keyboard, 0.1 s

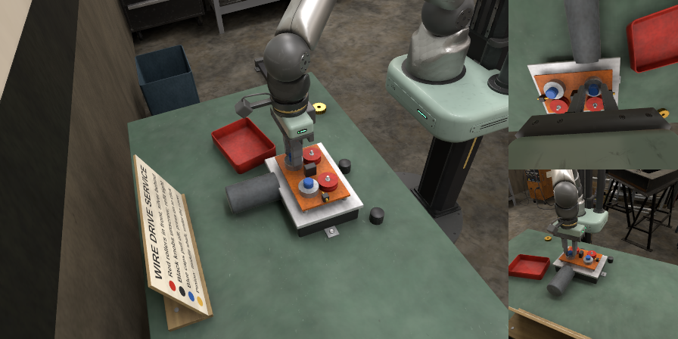R 17 548 570, 0 100 0, -31 0 95, 29. Camera 648, -8 71 70, 99 12 0

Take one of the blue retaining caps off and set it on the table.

> x29
